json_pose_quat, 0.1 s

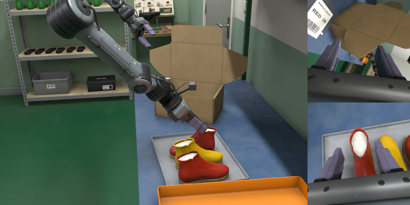R 375 -477 118, 69 -3 -72, -5 -100 0, 62. L 355 188 281, 42 -74 -53, 26 -46 85, 68. Base. Camera 0 -1460 653, 20 90 -39, 97 -23 -4
{"right": {"position": [0.375, -0.477, 0.118], "rotation": [0.009, 0.927, -0.025, 0.374], "gripper": 0.062}, "left": {"position": [0.355, 0.188, 0.281], "rotation": [0.468, 0.846, 0.222, 0.125], "gripper": 0.068}, "base": [0.000, 0.000, 0.000]}

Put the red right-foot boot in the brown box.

{"right": {"position": [0.386, -0.479, 0.088], "rotation": [0.010, 0.927, -0.027, 0.374]}, "left": {"position": [0.356, 0.188, 0.281]}}
